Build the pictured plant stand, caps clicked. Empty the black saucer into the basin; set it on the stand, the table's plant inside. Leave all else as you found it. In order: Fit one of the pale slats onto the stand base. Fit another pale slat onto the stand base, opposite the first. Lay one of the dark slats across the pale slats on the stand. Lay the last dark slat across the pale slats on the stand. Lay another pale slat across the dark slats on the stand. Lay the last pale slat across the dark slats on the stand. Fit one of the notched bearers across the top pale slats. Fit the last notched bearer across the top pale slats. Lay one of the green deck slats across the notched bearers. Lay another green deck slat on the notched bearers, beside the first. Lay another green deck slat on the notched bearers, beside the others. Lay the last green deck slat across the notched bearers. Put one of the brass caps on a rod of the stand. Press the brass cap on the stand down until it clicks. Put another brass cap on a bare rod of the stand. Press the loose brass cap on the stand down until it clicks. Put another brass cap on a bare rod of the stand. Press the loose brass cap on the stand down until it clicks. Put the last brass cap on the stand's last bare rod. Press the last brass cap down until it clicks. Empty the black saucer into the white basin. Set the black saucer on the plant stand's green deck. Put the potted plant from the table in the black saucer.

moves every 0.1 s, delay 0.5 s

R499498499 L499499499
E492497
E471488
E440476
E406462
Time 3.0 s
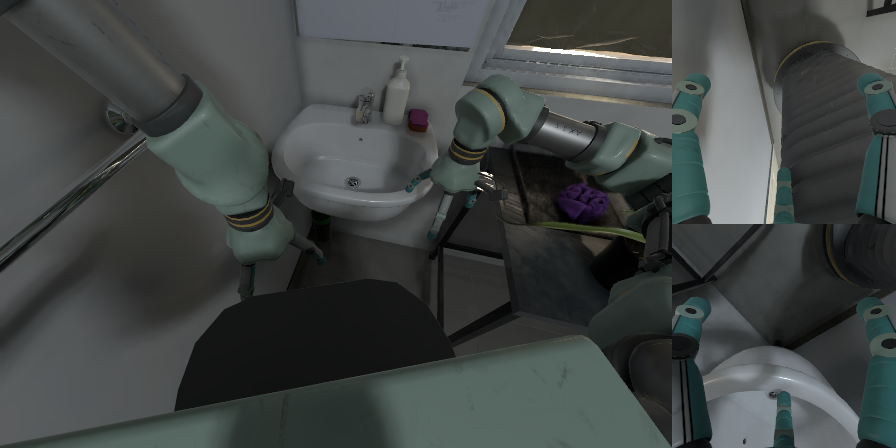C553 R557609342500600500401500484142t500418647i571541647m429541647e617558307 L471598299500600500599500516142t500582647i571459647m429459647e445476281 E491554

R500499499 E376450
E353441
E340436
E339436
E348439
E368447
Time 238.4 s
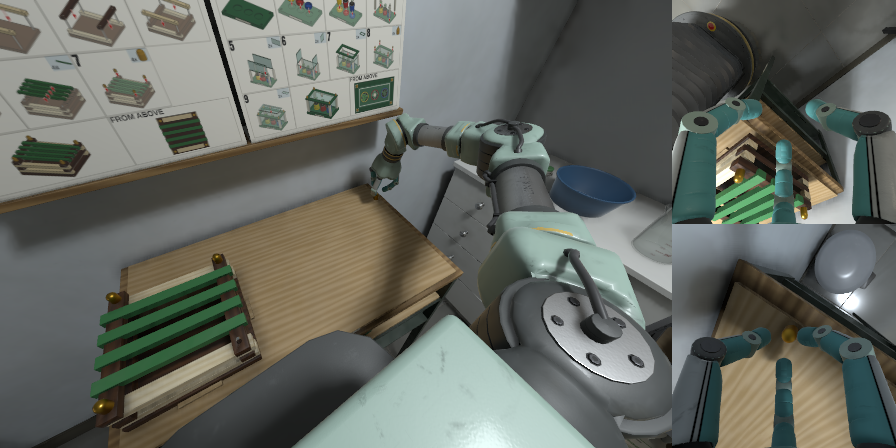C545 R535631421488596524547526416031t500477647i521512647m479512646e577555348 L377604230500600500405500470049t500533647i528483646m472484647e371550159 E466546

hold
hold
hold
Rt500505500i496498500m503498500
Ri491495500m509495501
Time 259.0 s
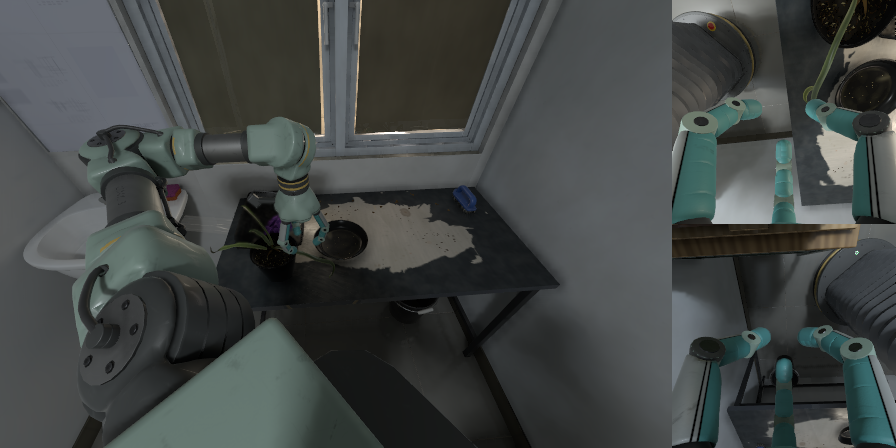C543 R618603207500600499412500547032t500476647i521512647m479512646e611552138 L478605349500600500454500589049t500533647i528483646m472484647e407551344 E546543

L504505504502500501500t500495500i496502500m505503500
L510512512504500502500t500491500i493504500m507504500
L518525522507501504500t500493498i492505498m509505497
L525533529510501505500t500497500i498501500m503502500
L530542531513502506500t500496500i497502500m504502500
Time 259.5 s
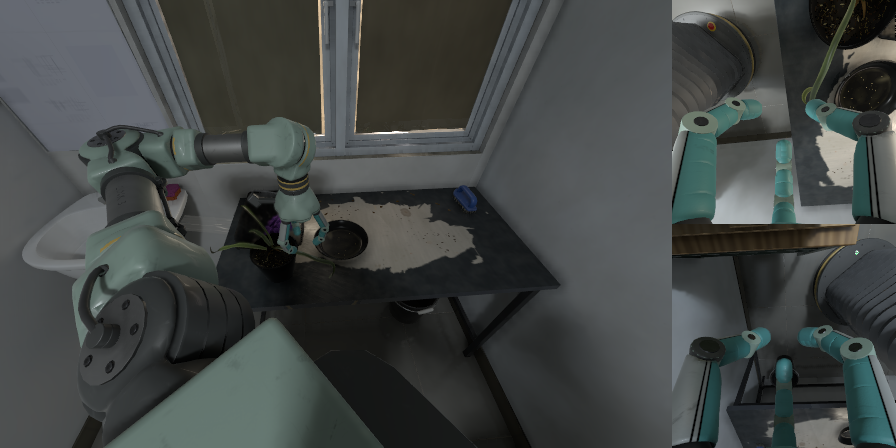C543 R618603207500600499412501547032t500476647i521512647m479512646e612552137 L478605349500600500454500589049t500533647i528483646m472484647e408551343 E546543

L533547528515502507500t500497501
L534551522517502507500t500497500i497502500
L535552517519502508500t500495498i494503498m506504497
L537551518520502508500t500488495i485509493m515509492e576515523
L539549521520502508500t500499500i499501500m502501500
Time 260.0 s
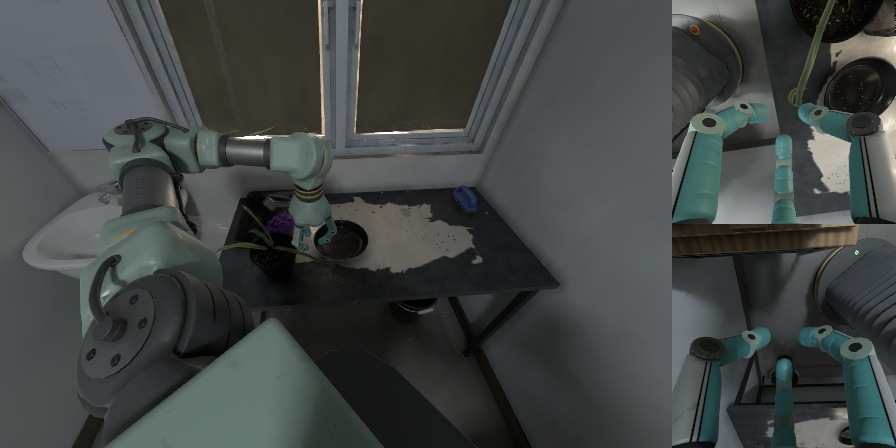C543 R618603207500600499412501547032t500476647i521512647m479512646e612552138 L484613357495600508455491589034t500525646i522487646m479488646e415549348 E546543

L540546525519502508500t500497499i496503498m505503498
L541544526519502508500t500507503i507496504m491495504
L538541525518502507500m493496503
L534539523517502506500
L522536520512502504500
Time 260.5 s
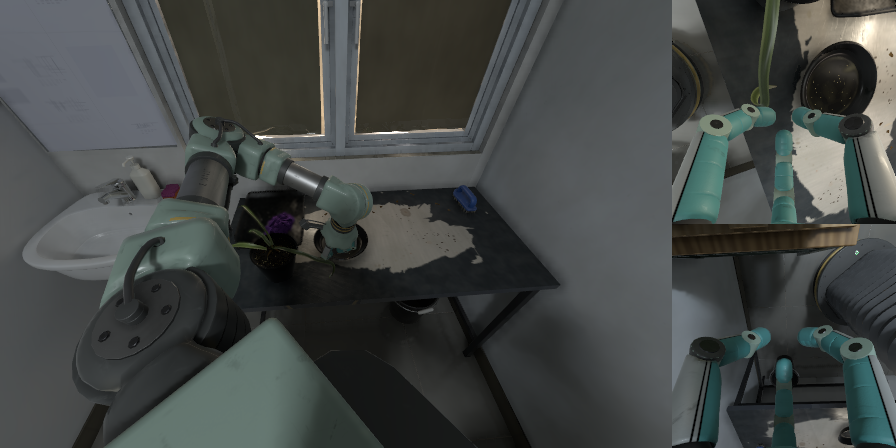C543 R618603207500600499412501547032t500476647i521512647m479512646e612552137 L498635367484593532460464584012t500515644i512493643m489494642e441551359 E546543

L511533516
L501529513
L497524510
L496515506
hold
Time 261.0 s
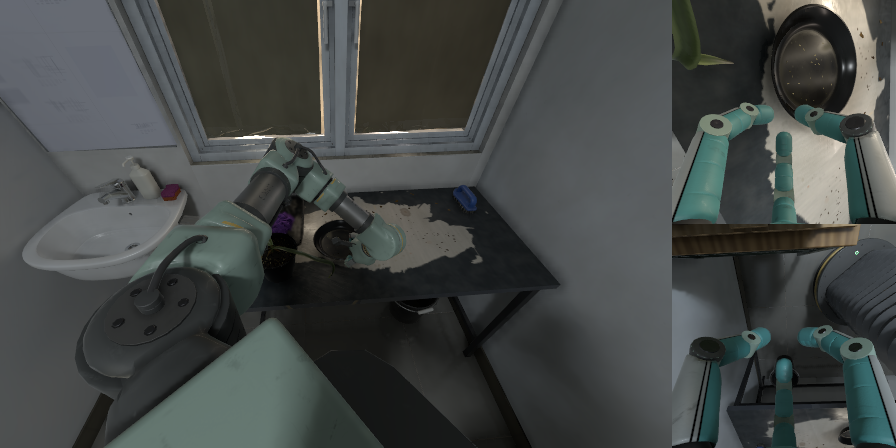C543 R618603207500600499412501547032t500476647i521512647m479512646e611552137 L514653379475580555468440573025t500521646i518490646m482490646e471563361 E546543

L499501500
hold
hold
L497504503
L495509507
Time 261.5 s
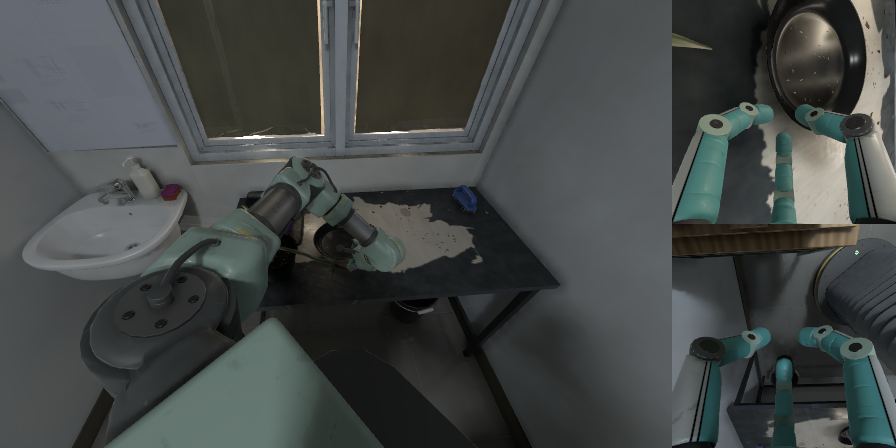C543 R618603206500600499412501547032t500476647i521512647m479512646e611552137 L515664384475577558469437571026t500521646i518490646m482489647e477572359 E546543

L494514510
L494515511499500500500
L494514510
L494512510
L495511508
L496509507
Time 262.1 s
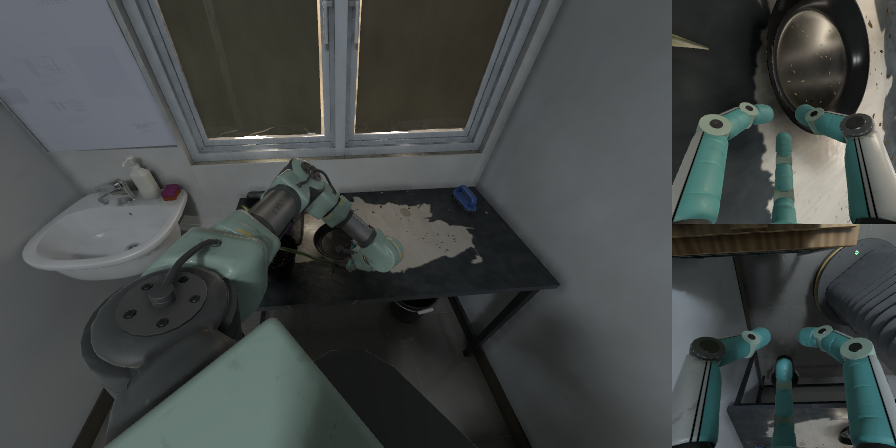C543 R618603207500600499412501547032t500476647i521512647m479512646e611552137 L514666385475577558469437571026t500521646i518490646m482489647e477573359 E546543

L497506505
hold
hold
hold
L499499499
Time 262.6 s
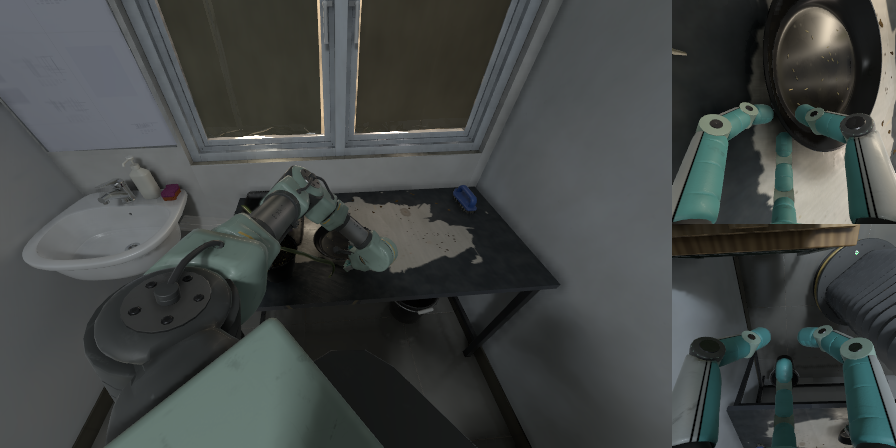C543 R618603207500600499412501547032t500476647i521512647m479512646e611552137 L513672389475578557469437572026t500521646i518490646m482489647e476577358 E546543

hold
Lt500495500i496502500m504503500
hold
Lt500495500i496502500m505503500
Lt500495500i496502500m505503500
Lt500495500i496502500m505502500
Lt500495500i496502500m505503500
Lt500495500i496503500m505503500
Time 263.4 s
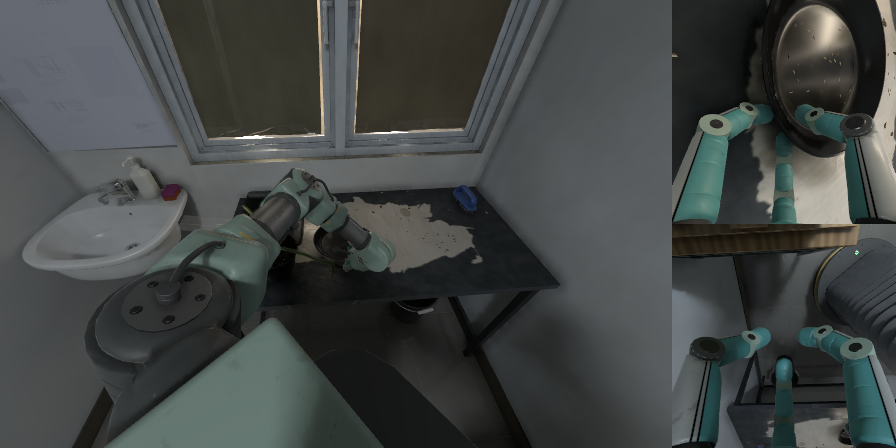C543 R618603207500600499412501547032t500476647i521512647m479512646e611552137 L512673390475578557469437572025t500521646i518490646m482490647e476578358 E546543

Lt500495500i496503500m505503500
Lt500501500i496503500m505503500
Lt500499499i499501499m502501499
Lt500490494i489506493m512507492
Lt500480489i480512485m520512484
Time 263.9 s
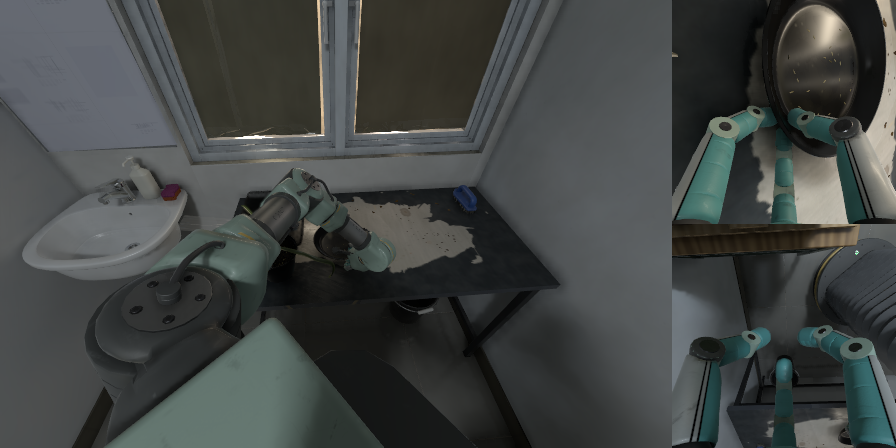C543 R618603207500600499412501547032t500476647i521512647m479512646e611552137 L512673390475578557469437572010t500513647i512493647m489494647e476578358 E546543

Lt500475484i474516478m526516477
Lt500477485i475516479
Lt500478486i475515479
Lm524517479
hold
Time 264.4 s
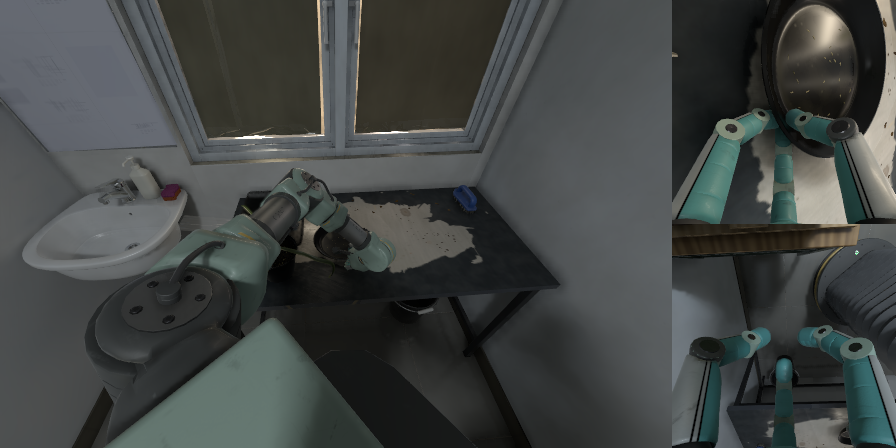C543 R618603207500600499412501547032t500476647i521512647m479512646e611552137 L512673390475578557469437572001t500510646i508495646m494496646e476578358 E546543

Lm525516478
hold
hold
Li498503499m501502499
hold
Lm501504498
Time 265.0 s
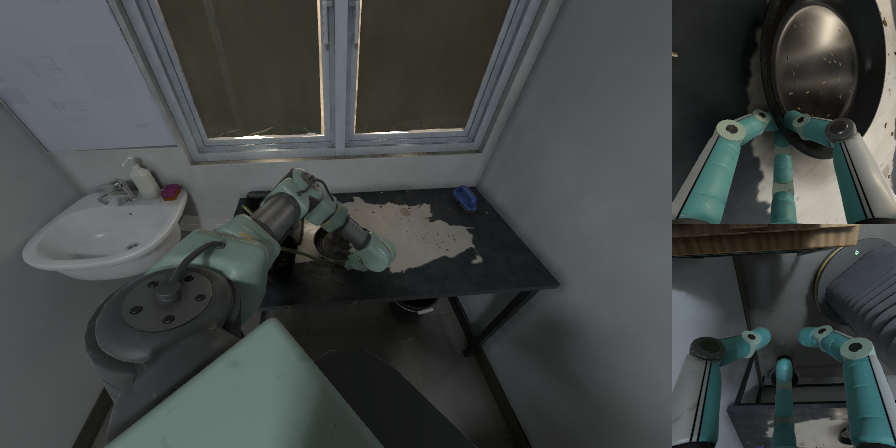C543 R618603207500600499412501547032t500476647i521512647m479512646e611552137 L512673390475578557469438572000t500509646i506495645m495496645e476578358 E546543

Li494510496m504510495
Li493514494m504515493
Li494516494m507517492
Li494516493m507517491
Li493516492
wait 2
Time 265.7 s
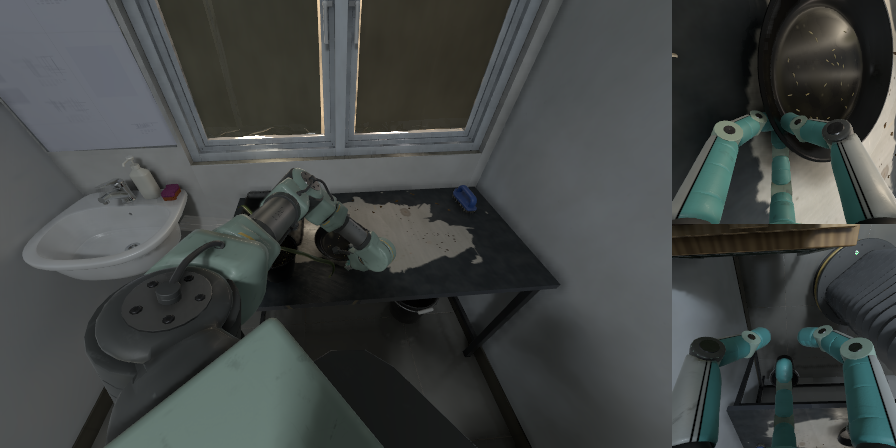C543 R618603207500600499412501547032t500476647i521512647m479512646e611552137 L512673390475578557469437572001t500505645i507492646m494492646e476578358 E546543

L499493500
L499487500
L499478500
L499471500501501500500
L499462500501507500500e487475507
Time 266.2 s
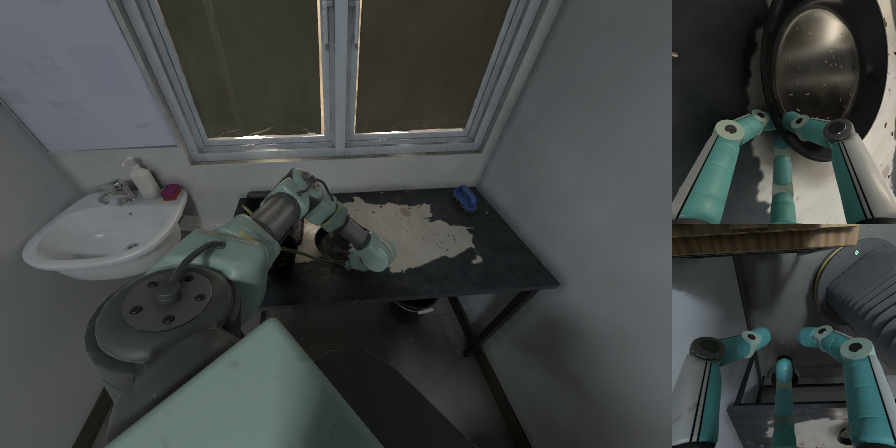C543 R618603207500600499412501547032t500476647i521512647m479512646e611552137 L512673390475578557469438572000t500507645i507494646m494494645e476578358 E546543

L499456500501515500500e477469508
L499451500500525500500
L498449500500533500500
L498448499500537500500
L497448497500539500500e438474497
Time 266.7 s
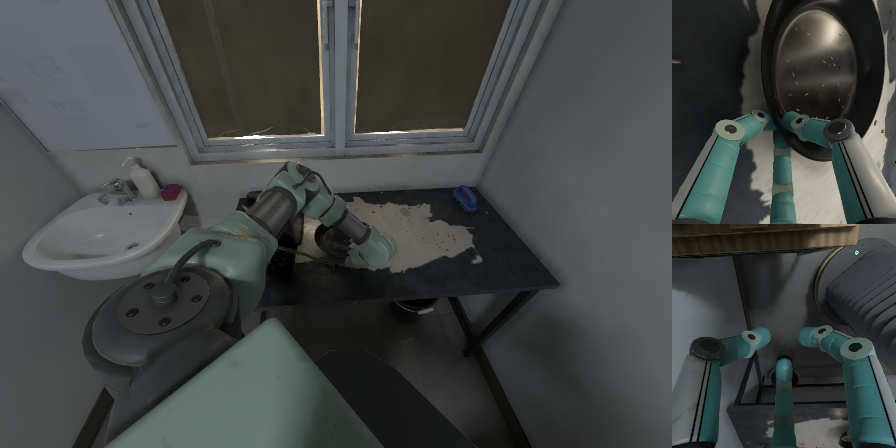C543 R618603206500600499412501547032t500476647i521512647m479512646e611552137 L512666390475578558469437572000t500507645i507494646m494494645e474575359 E546543

L497448494501539500500e434482491
L496449490501538500500
L495448485501537500500
L494450481501536500500
L493454478501534500500
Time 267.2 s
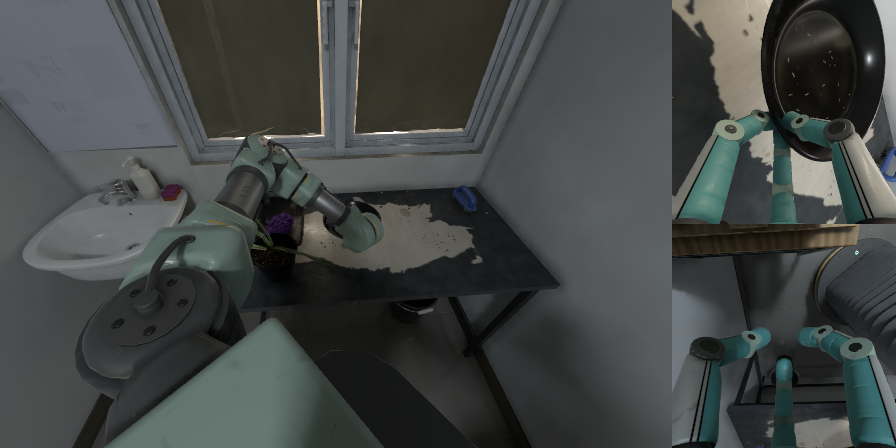C543 R618603206500600499412501547032t500476647i521512647m479512646e611552137 L513647390500578562500438578000t500507645i507494646m494494645e458561362 E546543

L493458478501532500500
L495463481500527500500
L496469484500523500500
L497477488500517500500
L497484491500512500500
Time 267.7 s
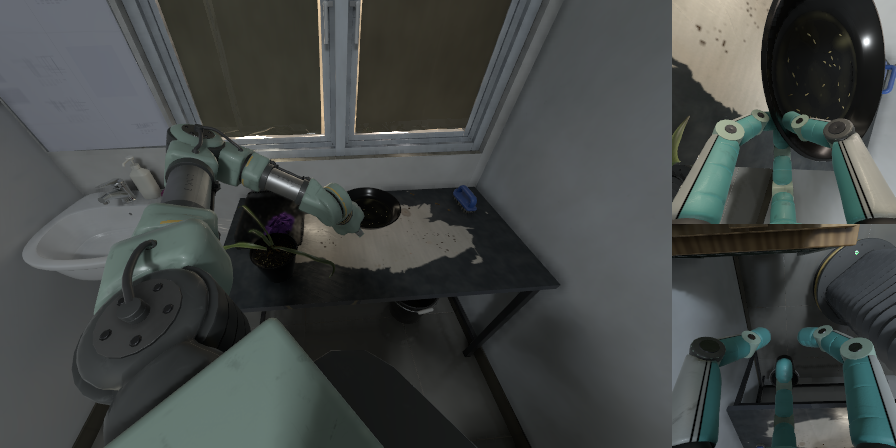C543 R618603207500600499412501547032t500476647i521512647m479512646e612552137 L512626385532578554540437567000t500507645i507494646m494494645e431553356 E546543

L498490495500507500500
hold
hold
hold
hold
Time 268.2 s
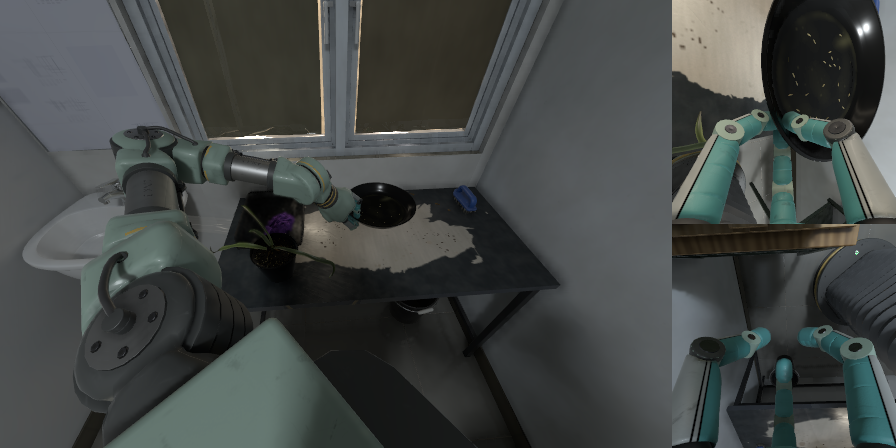C543 R618603207500600499412501547032t500476647i521512647m479512646e612552138 L511613378548578540561437549000t500507645i507494646m494494645e415552348 E546543

E492503
E468510
E435520
E408528
E399530
E414526
E445516
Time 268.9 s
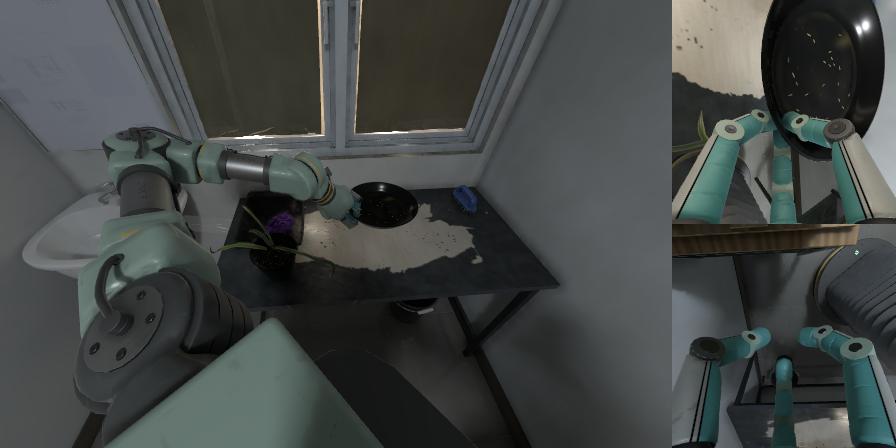C543 R618603207500600499411501546032t500476647i521512647m479512646e612552138 L510611377550578538563438547000t500507645i507494646m494494645e412552347 E546543

hold
hold
hold
hold
hold
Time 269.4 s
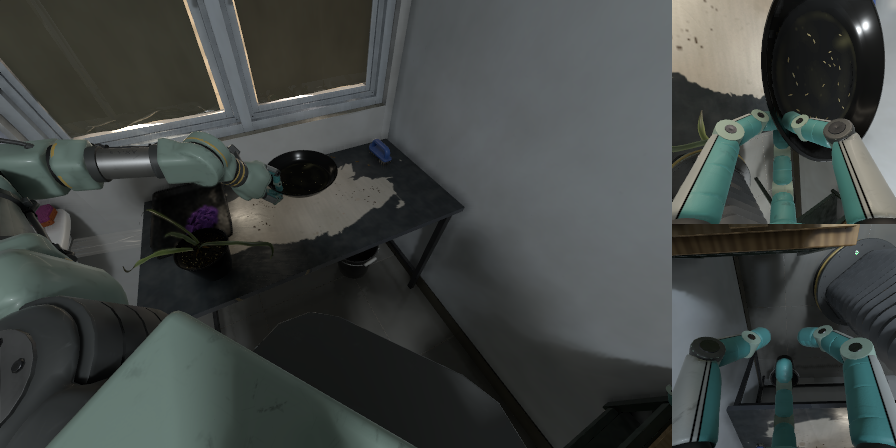C550 R618601257501600499400501508032t500476647i521512647m479512646e639549191 L452609372531578554540438567000t500507645i507494646m494494645e373549305 E523550

hold
B500501501
B499507508
B497516519
L497500499501500499500 B495527532
B493536544
B491546555
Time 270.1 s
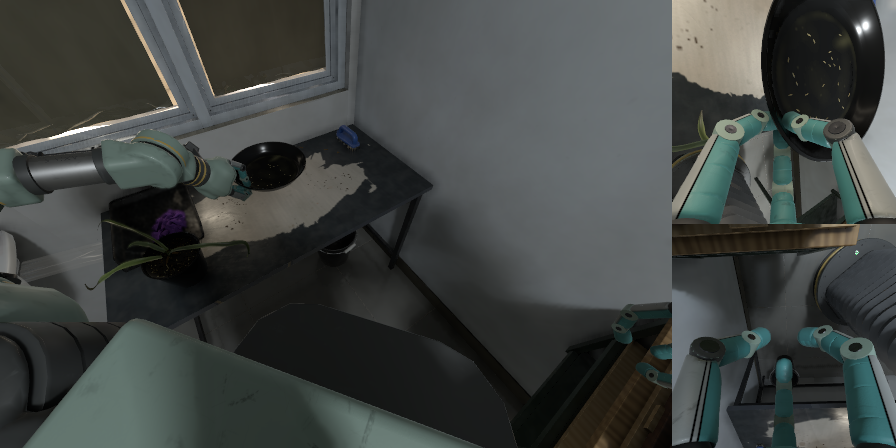C551 R614600269501600499400501499032t500476647i521512647m479512646e642549205 L439608367526578557533438571000t500507645i507494646m494494645e367549293 E517552

B489553564
B488559571
B486563577
L501497498 B485567581
B485568582
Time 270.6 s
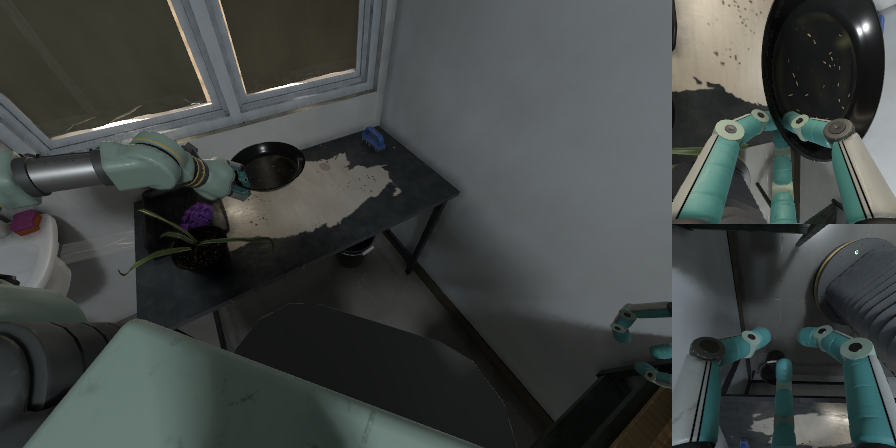C551 R613600269500600499400500499032t500476647i521512647m479512646e642548202 L437608367526578557533437570000t500507645i507494646m494494645e368549295 E517552

B485567581
B485565579
B486561575
B488555568
B490548559
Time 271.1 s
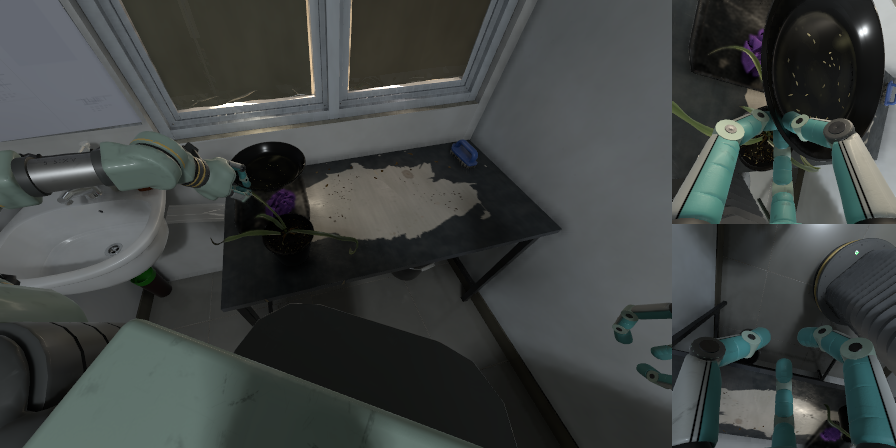C551 R614600268500600499400500499032t500476647i521512647m479512646e644549199 L439608366526578557533437570000t500507645i507494646m494494645e371549295 E517552

B492541549
B495532538
B497522526
B498511513
hold
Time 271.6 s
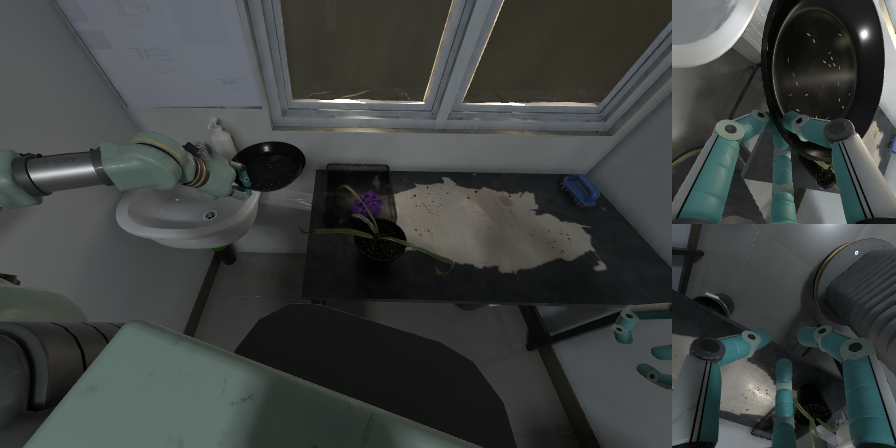C551 R615600268501600499400501499032t500476647i521512647m479512646e645549200 L439608366527578557532437570000t500507645i507494646m494494645e372549295 E517552

hold
hold
hold
hold
hold
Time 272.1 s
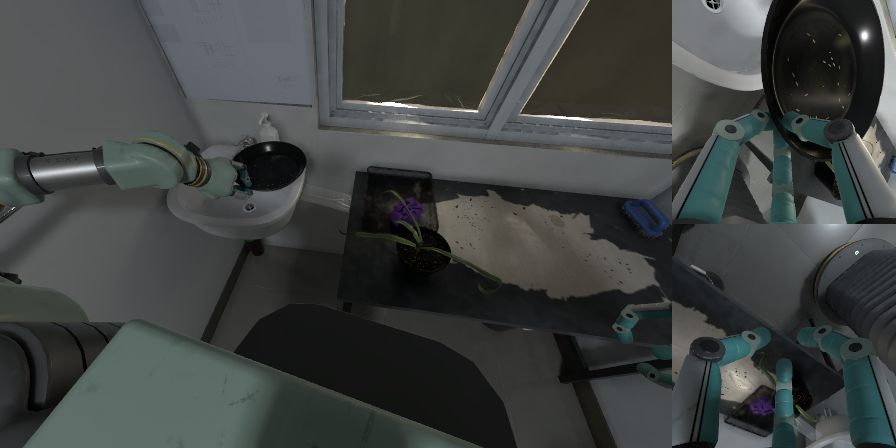C551 R616600268501600499400501499032t500476647i521512647m479512646e644549204 L440608367527578557533437570000t500507645i507494646m494494645e369549293 E517552

hold
R500499499
hold
hold
hold
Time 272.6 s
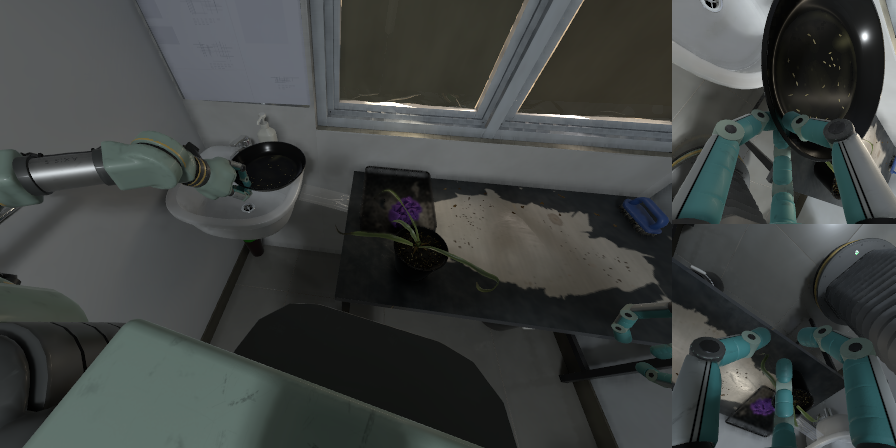C551 R614600269501600499400501499032t500476647i521512647m479512646e642549205 L439608367526578557533437570000t500507645i507494646m494494645e366549293 E517552

hold
L494502500500499500500
L487506500500498500500
L477513501500496500500
L469518502500495500500
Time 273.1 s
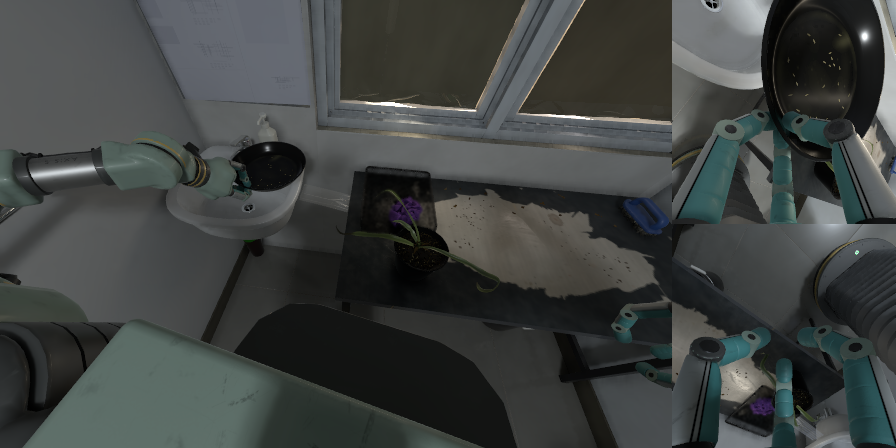C551 R614600269501600499400501499032t500476647i521512647m479512646e642549205 L439608367526578557533437570000t500507645i507494646m494494645e366549293 E517552

L461522503501493500500
L457525504501492500500
L455526504501492500500
L454527504500492500500
L454527503500492500500
L455527503500492499500
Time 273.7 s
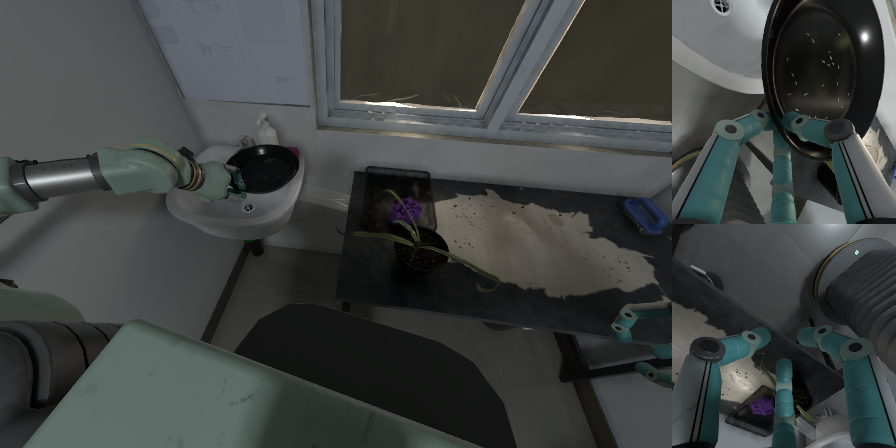C551 R614600269501600499400501499032t500476647i521512647m479512646e642549205 L433612368524578558530437572000t500507645i507494646m494494645e365551290 E517552

L455527503500492500500
L454526503500492500500
L454526503500492500500
L454526502500492500500
L455526502500492500500
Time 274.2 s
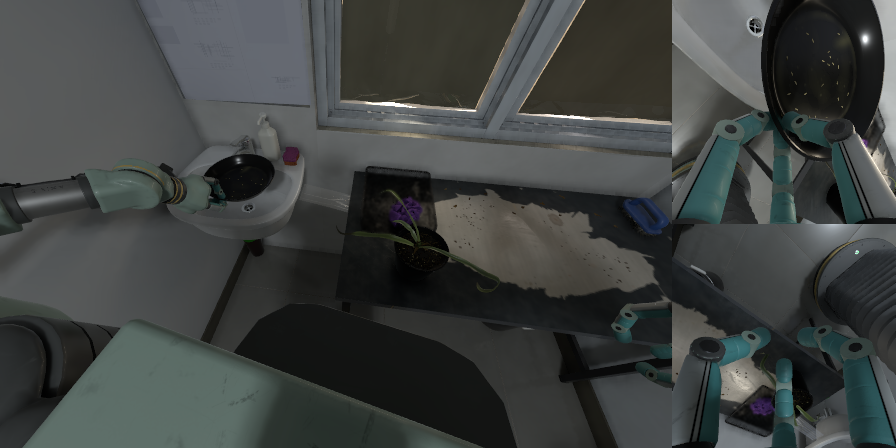C551 R615600269501600499400501499032t500476647i521512647m479512646e642549205 L414623370518578560522437575000t500507645i507494646m494494645e362553283 E517552

L456525502500492501500
L460520502499493503500
L466514502496494507500
L479502502492496515500
L491491502487498522500
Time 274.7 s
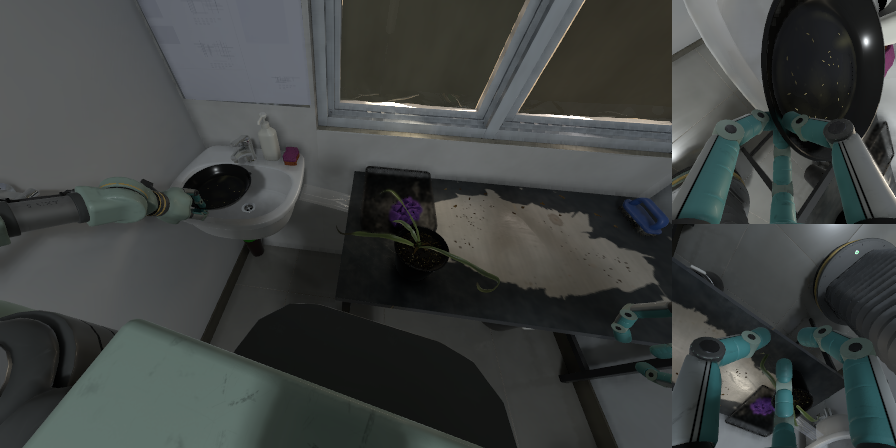C551 R615600269501600499400501499032t500476647i521512647m479512646e642549205 L395635371511578562513437577000t500507645i507494646m494494645e361554280 E517552

L502482503484499527500
L508477504482500529500
L513475506482500530500
L517474508482500530500
L522473512482500530500
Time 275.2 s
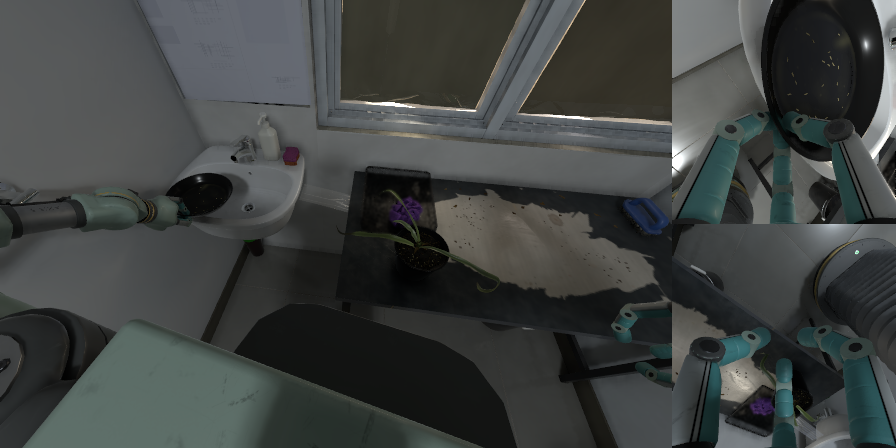C551 R615600269501600499400501499032t500476647i521512647m479512646e642549205 L379644372500581559510441581000t500507645i507494646m494494645e363555283 E517552

L527472516482500530500
L532472519482500530500
L536474521482500530500
L539476523482500530500e578500563
L541480524482500530500e584508557
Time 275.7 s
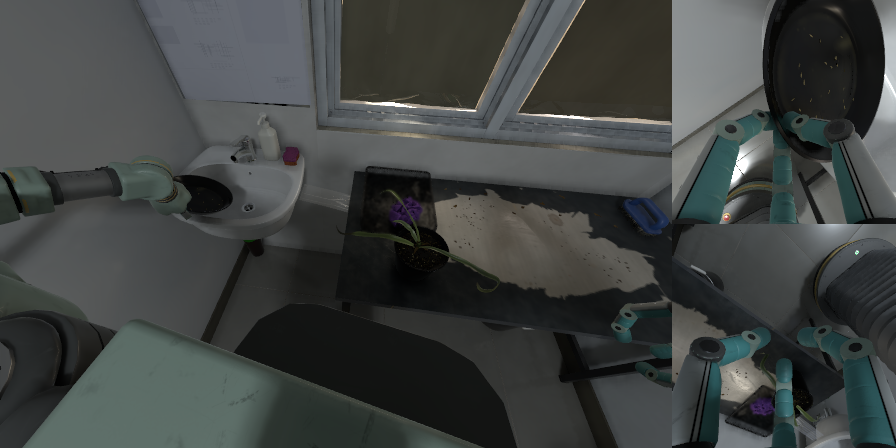C551 R615600269501600499400501499032t500476647i521512647m479512646e642549205 L380636374466586538527471592000t500507645i507494646m494494645e369553298 E517552

L542485524483500529500
L542489524483500528500
L538492522486500525500
L533495518488500521500
L524497512491501515500
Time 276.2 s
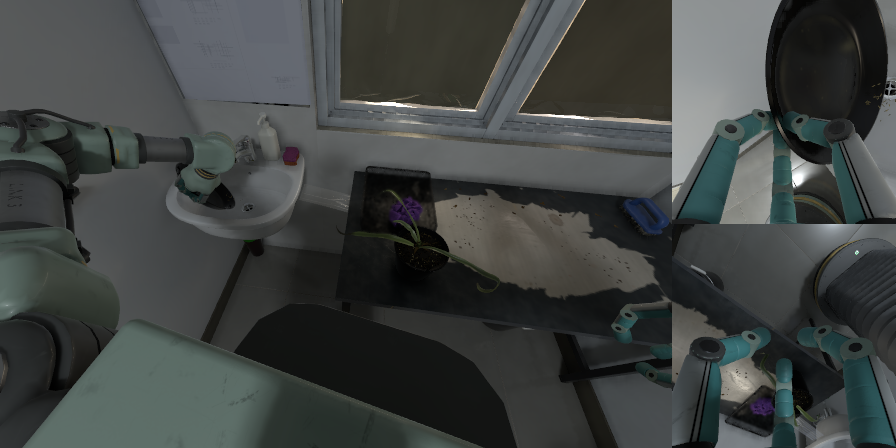C551 R614600269501600499400501499032t500476647i521512647m479512646e642549205 L392626381431571517532509594000t500507645i507495646m494494645e393550324 E517552

L516498508494501510500
L508498504497500506500
L503499501499500503500
hold
hold
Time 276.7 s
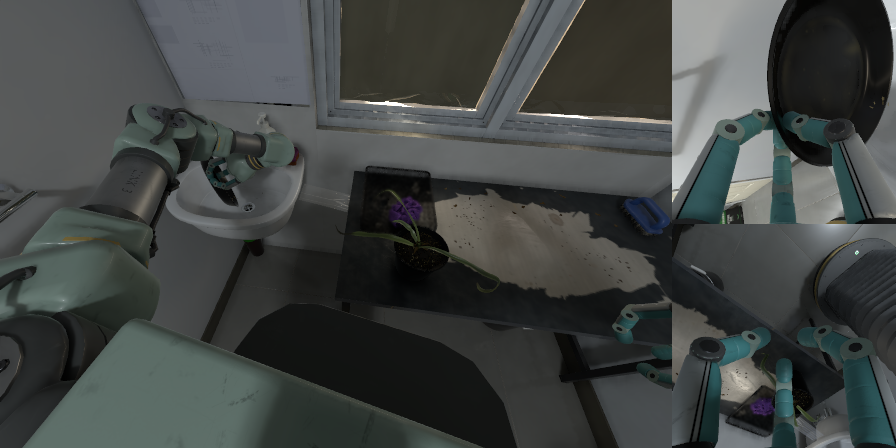C551 R614600268501600499400501499032t500476647i521512647m479512646e641548204 L407621391409542503522541588000t500507645i508495646m494494645e427558339 E517552

hold
hold
hold
hold
hold
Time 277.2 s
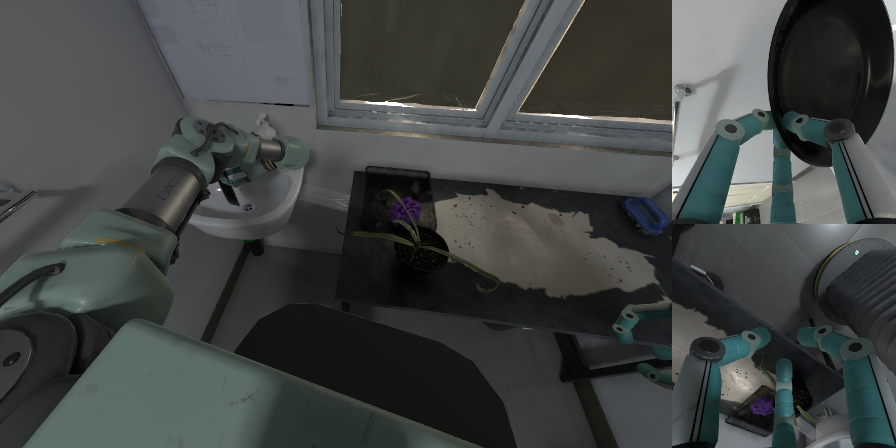C551 R614600268501600499400501499032t500476647i521512647m479512646e641549204 L412620393406533501518548586000t500507645i508495646m494494645e437563341 E517552

hold
hold
hold
hold
hold
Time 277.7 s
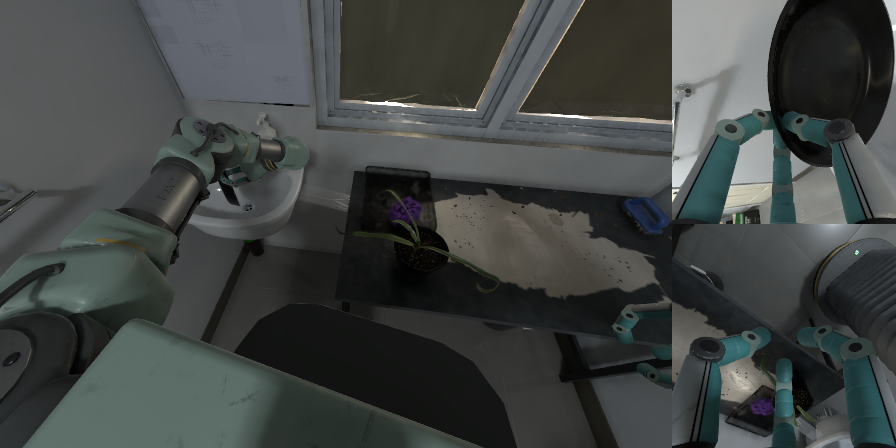C551 R614600268501600499400501499032t500476647i521512647m479512646e641549204 L412620393406533501518548586000t500507645i508495646m494494645e437563341 E517552

hold
hold
hold
hold
hold
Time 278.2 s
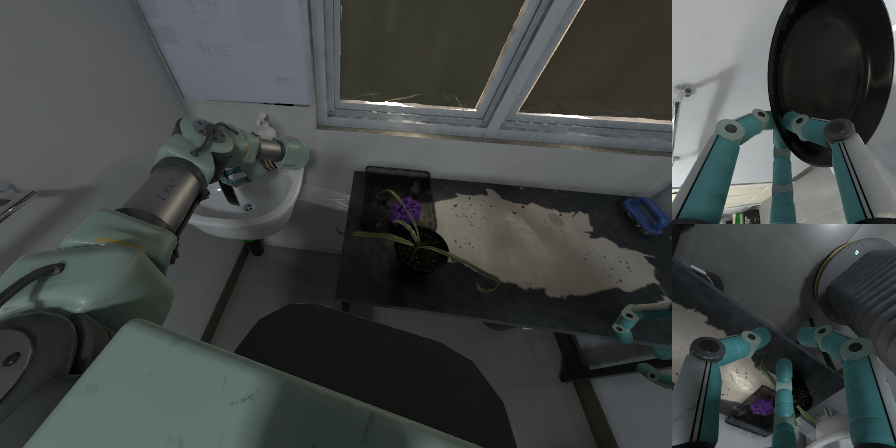C551 R614600268501600499400501499032t500476647i521512647m479512646e641549204 L412620393406533501518548586000t500507645i508495646m494494645e437563341 E517552

hold
hold
hold
hold
hold
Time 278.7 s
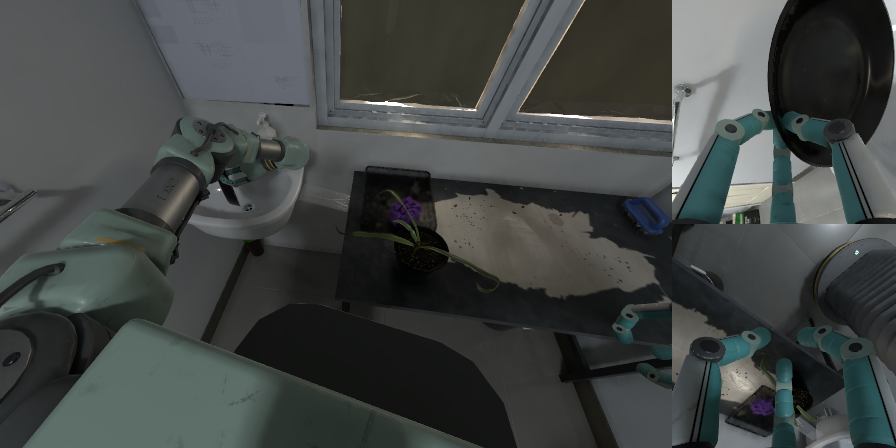C551 R614600268501600499400501499032t500476647i521512647m479512646e641549204 L412620393406533501518548586000t500507645i508495646m494494645e437563341 E517552

hold
Rt500498501i502501501m499501501
Rt500480504i517510504m483510504
Rt500450501i545526501m455526501
Rt500431489i558533492m442533492
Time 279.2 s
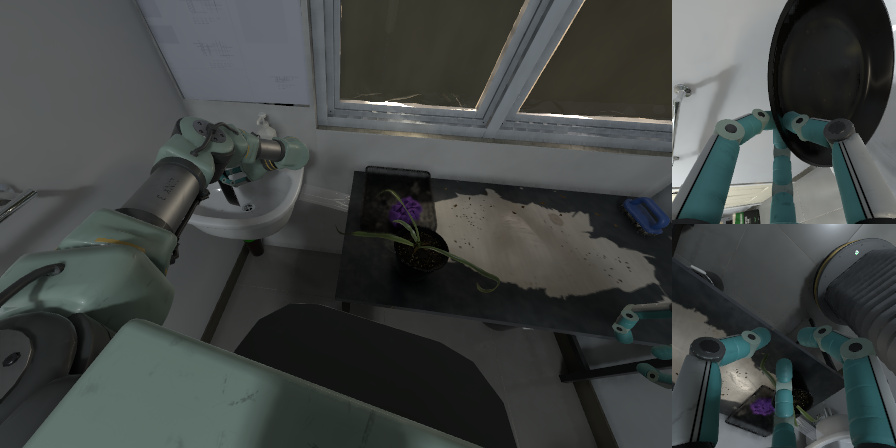C551 R614600268501600499400501499032t500476647i521512647m479512646e641549204 L412620393406533501518548586000t500507645i508495646m494494645e437563341 E517552

Rt500436477i558533478m444532481
Rt500461479i539522478m462522478
Rt500482487
Rm491505492
Rt500492493
Rt500498497
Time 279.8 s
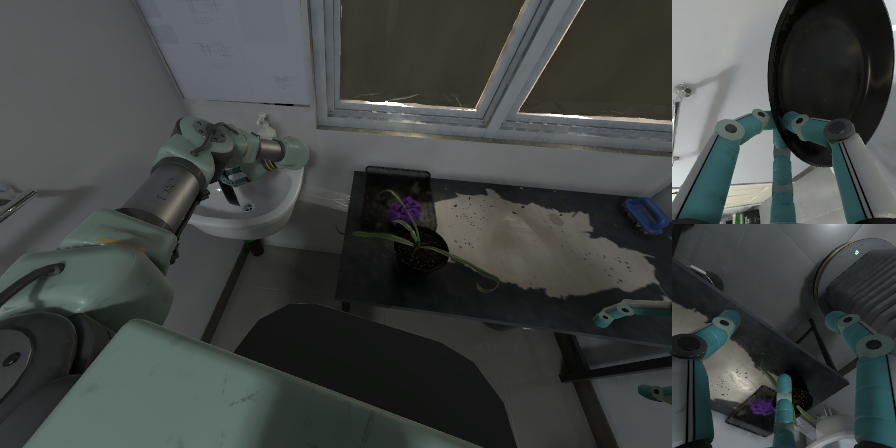C551 R614600268501600499400501499118t500431649i557533650m443533650e641549204 L412620393406533501518548586000t500507645i508495646m494494645e437563341 E517552

hold
R497499502t500507506i493496505m507496505 L496498497501500498500
R494501510500498500500t500512510i488493508m512493508 L489496493503500495500
R488503522500496500500t500512510i489494508m511494508 L478492487507501488500
R481505537500494500500t500506505i491495507m509495507 L465489479512500480500
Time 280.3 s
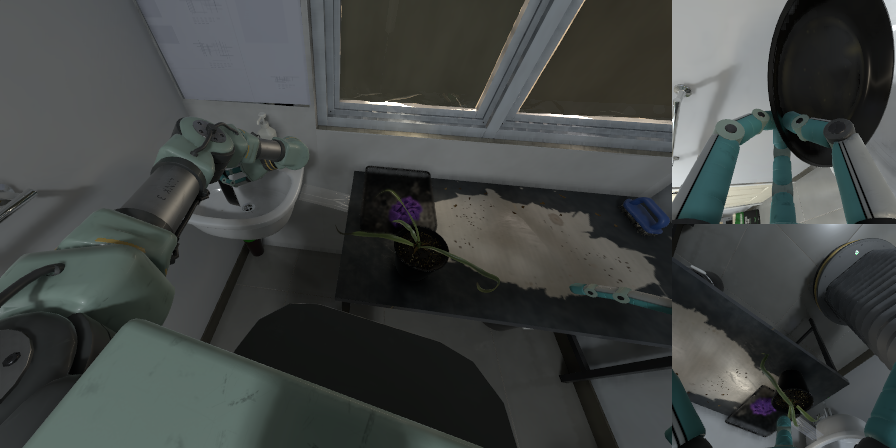C551 R614600268501600499400501499142t500392628i595555629m405555629e641549204 L412620393406533501518548586000t500507645i508495646m494494645e437563341 E517552

R475507547500492500500t500505504i495497504 L456488473517500473500
R469508554501491500500t500502501i498499501m502499501 L451488469520499468500
R465510554501490500500t500508504i491495505m508495505 L456489468520500466500
R460511553501489500500t500502501i498499501m502499501 L474490468518503464500
R457512550500488500500t500505502i493496504m507496504 L499492469516508465500
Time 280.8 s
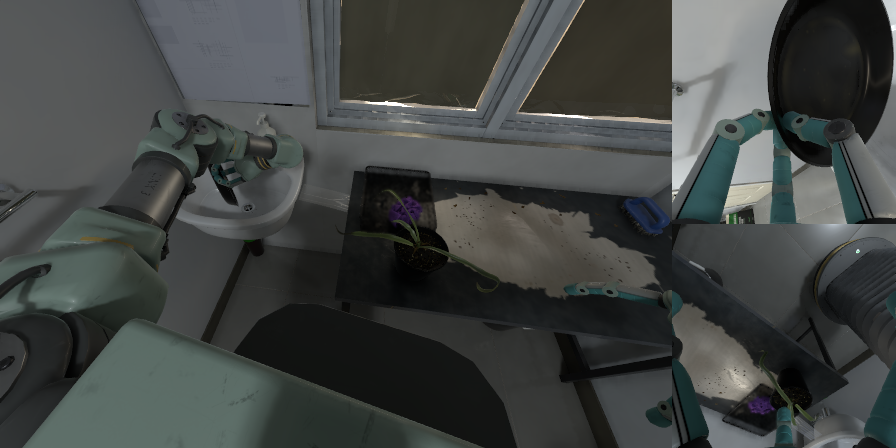C551 R612601273500600499400500496142t500402637i585549636m415549636e642548208 L408619391408540503522543588000t500507645i508495646m495494645e431560340 E517552

R456513549501488500500t500498500i503502499m498501499 L528493472513513465500
R456513549501489500500e475505568 L550493474511516467500
R458513550501489501500i504502498m496502498e472505563 L561490474509516469500
R459512551501489501500 L564486473508516471500
R461512552500489500500 L562481471507516471500
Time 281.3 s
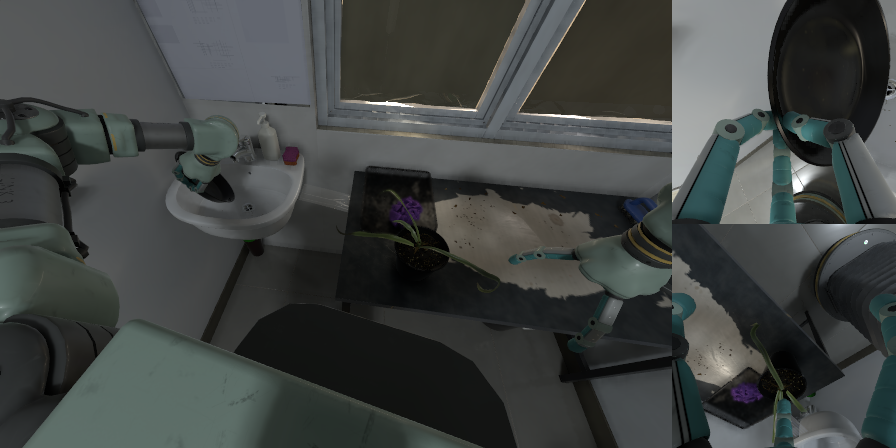C551 R599605295501600499402500482142t500408640i578545641m422545641e642549235 L393616380436574520535505594000t500507645i508495646m495494645e390547321 E517552

R461512552501489500500 L560478470507515472500
R461511553501489500500 L558474467507515473500
R462513551501489500500 L556471467507514475500
R466517548501489500500 L552470467506513477500
R472524540501491500500 L547472469505511480500
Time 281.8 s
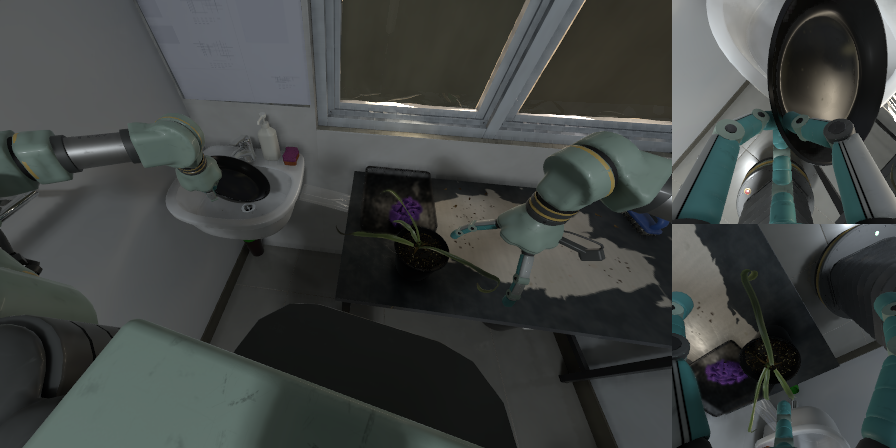C551 R581611316500600499406500466142t500407640i580546640m420546640e631551263 L415614370482589542548471583000t500507645i508495646m495494645e373548302 E517552

R480530529501494501500 L537477475504509484500
R488534517 L526483482503506489500
R495532507 L514490490
R498526502 L507495495501502497500
R500515499
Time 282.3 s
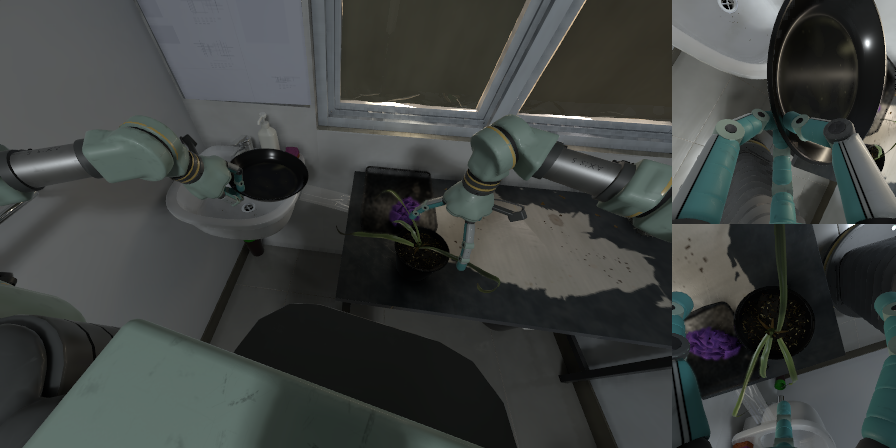C551 R565618338501600499412500452142t500407640i581546640m420546640e615554285 L440603357523583550549446568000t500507645i507495646m495494645e367549292 E517552

hold
hold
hold
hold
hold
